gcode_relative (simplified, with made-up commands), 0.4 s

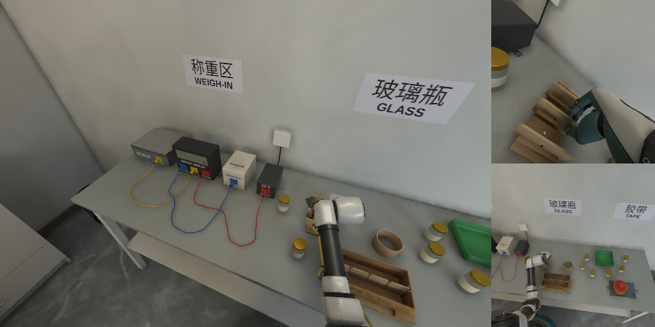R 570 -280 54, 7 -4 -100, 96 -28 8, 7, tips 15 35 124, 24 55 126, 6 59 125, -9 40 66, -22 39 60. Base. Camera 88 3 705, 76 6 -65, 7 -100 0

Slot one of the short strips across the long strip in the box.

G91 G1 X0.0 Y0.0 Z0.0 A0.0 B0.0 C0.0 S0.6
M100 (thumb) -0.9 -0.3 0.2
M100 (index) 0.2 -1.0 0.1
M100 (middle) 0.0 -5.4 1.1
